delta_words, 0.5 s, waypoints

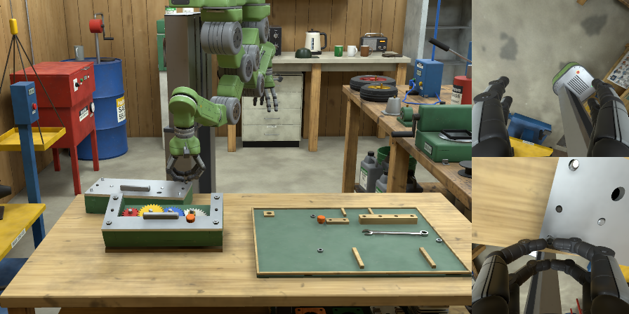R -160 563 1511, -3 99 12, -98 0 -19, 7, tips 18 -12 130, 18 12 131, -18 6 131, -18 -6 131. L 136 520 2382, 0 100 0, 41 0 -91, 126, tips 18 74 147, 18 -74 147, -18 -74 147, -18 74 147. Base. Camera 1498, 0 31 95, 100 0 0

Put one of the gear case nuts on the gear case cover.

R left 1 down 3 near 1 tipaway 0 open 17t500490500i500508500m500512500r500488500 L near 1 tipaway 0 B500500500
